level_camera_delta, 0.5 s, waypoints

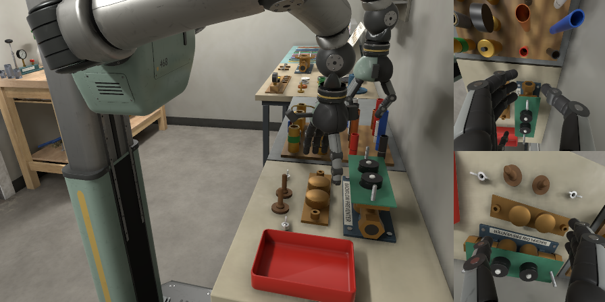R 211 364 708, -1 100 2, -8 -2 100, 126, tips 0 -74 145, 23 72 147, 0 72 147, -23 72 146. L 358 303 868, -2 100 0, 96 2 -28, 40, tips 0 29 145, 23 -28 146, 0 -28 146, -23 -28 146. Base. Camera 468, -2 42 91, 100 5 0

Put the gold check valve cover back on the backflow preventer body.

R492546508498543499500t500501500i500499500m500499500r500499500 L500500500500500500499t500500500i500500500m500500500r500500500 B500500500
